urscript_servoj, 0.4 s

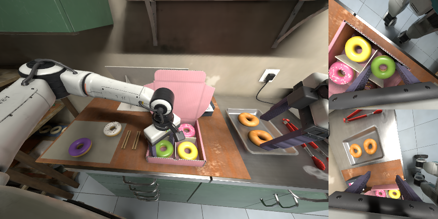R joints 122 57 -102 119 -78 85 -19, 433 -223 210, 25 7 -97, -96 18 -23, 93. L joints 94 31 -101 114 -90 80 -41, 381 92 36, 0 0 -100, -83 55 0, 88. Torso joints 376. Base. Head 16 42. Camera 150 23 482, 72 20 -67, 27 -96 0
servoj([2.1323, 1.0007, -1.7790, 2.0765, -1.3675, 1.4809, -0.3348]) # right
rq_move(69) # right
servoj([1.6445, 0.5378, -1.7703, 1.9928, -1.5793, 1.3966, -0.7091]) # left
rq_move(79) # left
set_torso([0.376])
set_base([0.000, 0.000, 0.0000])
set_head([0.2748, 0.7324])

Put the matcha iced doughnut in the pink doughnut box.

servoj([2.0718, 0.9959, -1.7443, 1.9240, -1.2189, 1.4047, -0.1130]) # right
rq_move(149) # right
servoj([1.6496, 0.5391, -1.7651, 1.9950, -1.5718, 1.4021, -0.7092]) # left
rq_move(49) # left
set_base([0.000, 0.000, -0.0003])
set_head([0.2731, 0.7326])
